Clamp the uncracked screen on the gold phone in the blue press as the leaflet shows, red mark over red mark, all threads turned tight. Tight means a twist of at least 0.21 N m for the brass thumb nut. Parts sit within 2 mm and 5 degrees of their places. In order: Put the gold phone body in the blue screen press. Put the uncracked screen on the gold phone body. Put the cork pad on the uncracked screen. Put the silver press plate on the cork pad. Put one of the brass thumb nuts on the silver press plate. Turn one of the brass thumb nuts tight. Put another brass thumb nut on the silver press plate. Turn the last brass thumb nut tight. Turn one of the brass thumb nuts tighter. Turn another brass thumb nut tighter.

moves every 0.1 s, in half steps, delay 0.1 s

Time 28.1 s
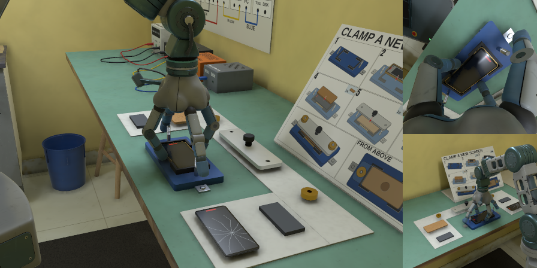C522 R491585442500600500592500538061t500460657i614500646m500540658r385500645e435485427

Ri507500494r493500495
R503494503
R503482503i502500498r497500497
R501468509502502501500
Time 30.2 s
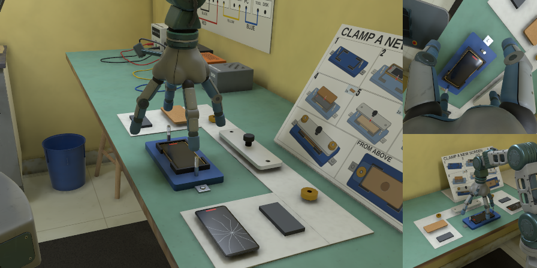C522 R489573448497600506595501532160t500408658i595500657m500591659r405500657e432482425

R501488509504506502500t500505499i493500500m500495499r507500500
R499474517509510504500t500512499i488500500m500488499r512500500
R497470533514516508500i488500500r512500500
R497472550517520511500t500512500i489500500m500489500r511500500
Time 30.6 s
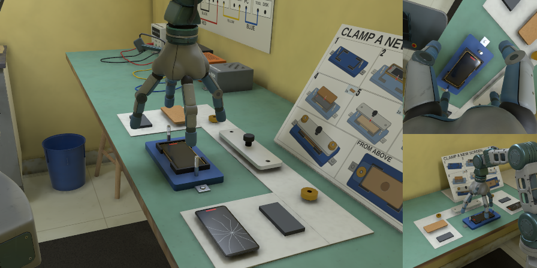C522 R489570449496600509596501528155t500413658i587500658m500587658r413500658e431481425

R493478569520524515500t500513500i489500500m500489500r511500500
R492484579522528515500t500513500i489500500m500488500r511500500
R493490586523528518500t500512500i489500500m500489500r511500500
R493494590524528521500t500506500i489500500m500489500r511500500
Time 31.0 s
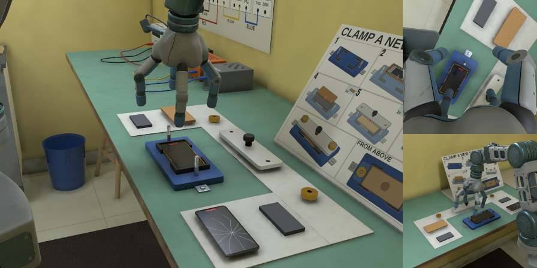C522 R487565462491597522599507512125t500430657i573500658m500573658r427500658e435481425

R496500594526528521500t500505500i490500500m500490500r510500500
R495504595525526523500t500504500i496500500m500496500r504500500
R497506598522526524500t500501500
R500512600522526524500t500507500i491500500m500491500r509500500
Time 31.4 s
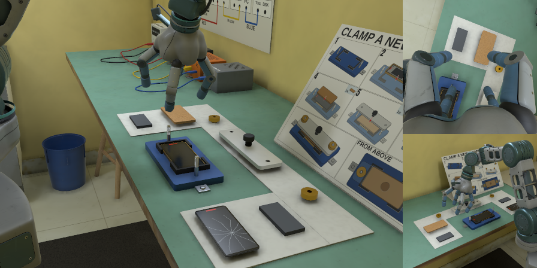C522 R484563482484590540598520494106t500438657i562500658m500562658r438500658e444483427

R501518602522526524500t500501500i499500500m500499500r501500500
R502526600522524526500t500506499i491500499m500491499r509500499
R504538590519520523500t500498500i502500500m500502500r498500500e517526518
R506546576515516517500
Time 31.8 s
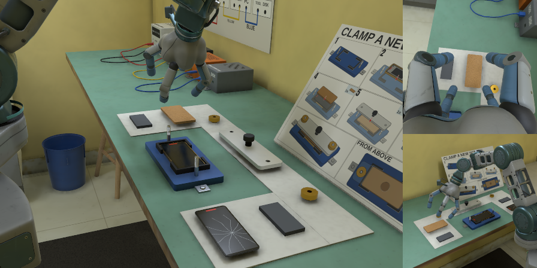C522 R483566502477580555590539481097t500442657i558500658m500558658r442500658e453489433

R501546550509508510500i504500500m500504500r496500500
R502540527
R506526511
hold
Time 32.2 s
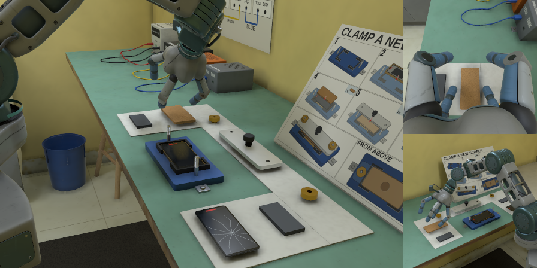C522 R483574513474575561585548478101t500440657i560500658m500560658r440500658e459497438

hold
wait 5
R505502504
hold
hold
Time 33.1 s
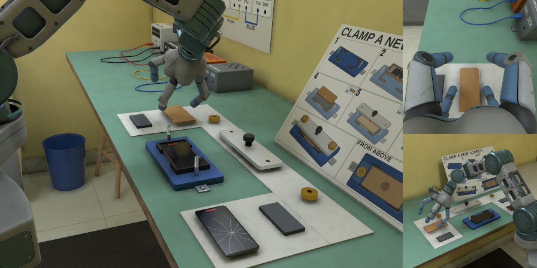C522 R483575513475574562585547478101t500440657i560500657m500560657r440500657e459497439

hold
R503512503
R501522503
R501528503
R502526501
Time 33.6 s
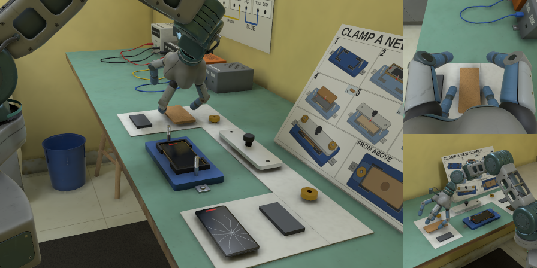C522 R483578513474574562585547478101t500440657i560500657m500560657r440500657e459498439

R504522502
R506518502
R506512502
R506508502
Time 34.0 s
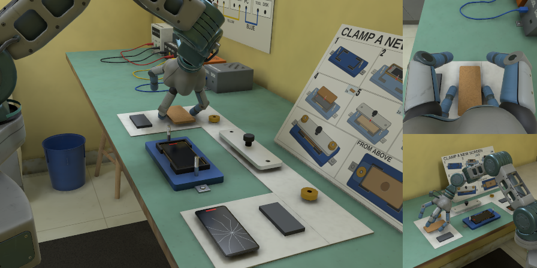C522 R483581513474574562585547478101t500440657i560500657m500560657r440500657e460499439

hold
R503506503500500500500
hold
Rm500502500r499500500
hold
Rt500512500i488500500m500488500r512500500
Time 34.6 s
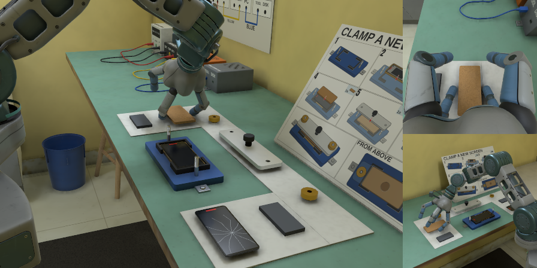C522 R483581513475575562585547478101t500440657i560500657m500559657r441500657e460499439

R503508503
R503510503t500511500i488500500m500489500r511500500
Rt500500499i498500500m500497500r503500500
R506506502t500501499i495500499m500493499r507500499
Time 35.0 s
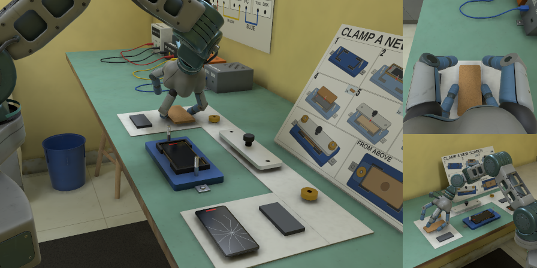C522 R483582513475574562585547478080t500452657i549500658m500551658r449500658e460500440

R505508504t500505499i491500498m500487498r513500498
Rt500506499m500487497r513500497
Ri494500498
Ri497500499
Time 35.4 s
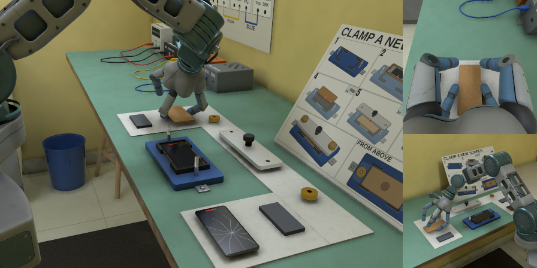C522 R483583513475575562585547478075t500456656i540500656m500550657r450500657e461500440

Rm500488498r512500498
hold
R504502502
R505490493t500499500i501500500m500489498
R506474479
R509460452
R508456428i499500500m500488498
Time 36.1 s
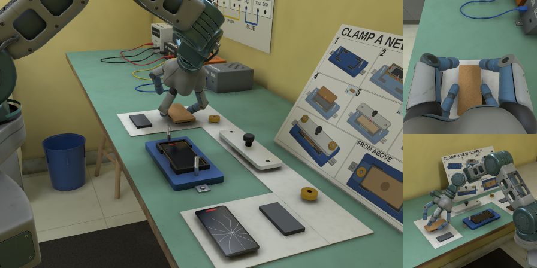C522 R483580511475574562585547478075t500456656i540500655m500550657r450500657e460498438

R509460409t500501500i499500500
R511466401
R511472394
R512478392
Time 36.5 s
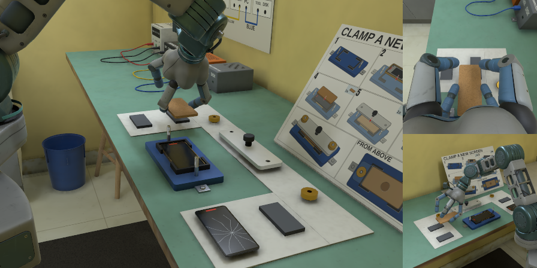C522 R485571493475574562585547478075t500456656i539500655m500550657r450500657e456490427

R512484391e469472438
R511492390i501500500e470478440
R511502388t500499500m500489498e477482441
R512512391
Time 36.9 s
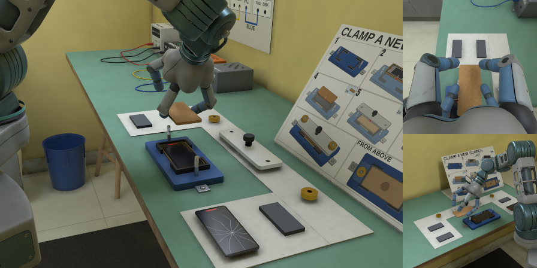C522 R486567470476574562585547478075t500457656i539500655m500550657r450500657e454486416

R511530405
R506546427m500488498
R504552458t500501500i499500500
R505544483
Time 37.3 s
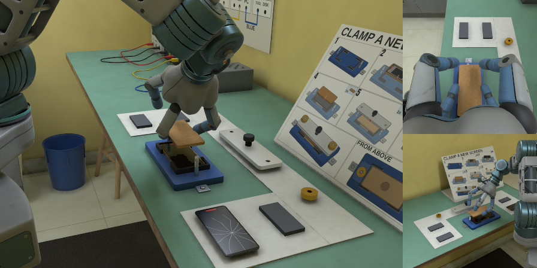C522 R488572450475574562585547478076t500456656i540500655m500550657r450500657e456487407

R505526498
R504512502
hold
Rt500499500i501500500
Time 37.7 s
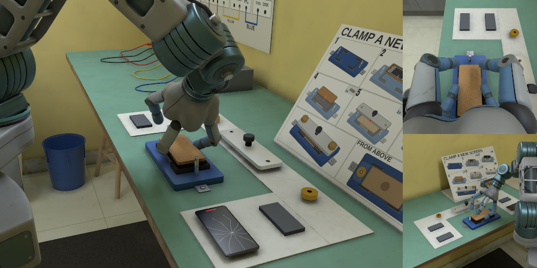C522 R488577448475574562585547478075t500457656i539500655m500550657r450500657e458489406

Rm500489498r511500498
hold
Rm500488498r512500498
Ri499500500
Rt500501500
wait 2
R503502499
hold
Rt500499500i501500500m500489498
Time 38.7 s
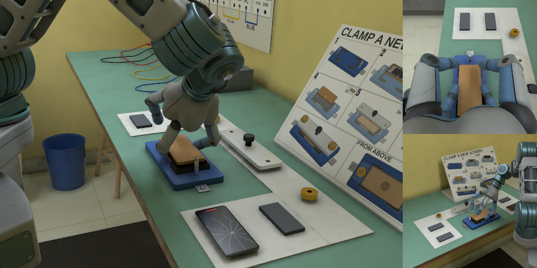C522 R488577448475574562585547478075t500457656i539500655m500550657r450500657e458489406

Rr511500498
hold
Rm500488498r512500498
R504504502t500501500
R504506500i499500500
R504510500
R504512500
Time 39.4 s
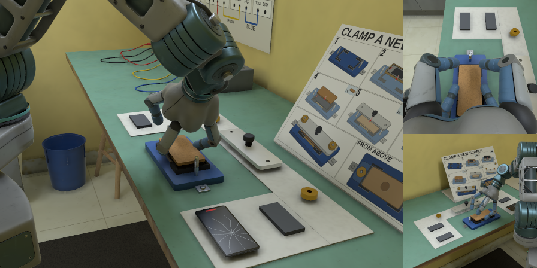C522 R488578447475574562585547478075t500457656i539500655m500550657r450500657e458489406

R504514502
R504512502t500499500i501500500m500489498
R504510502r511500498
hold
